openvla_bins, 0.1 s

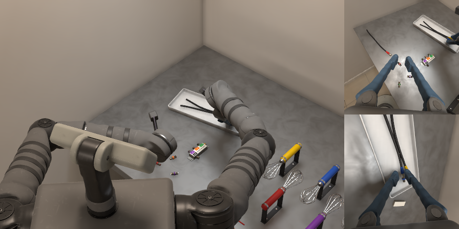R 221 14 2153, 25 32 91, 46 -87 18, 17. L -49 98 1933, -6 2 100, 100 -3 6, 22. Camera 1515, -4 -73 -68

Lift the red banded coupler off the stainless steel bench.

117 124 115 123 124 132 35 129 132 134 119 116 108 45
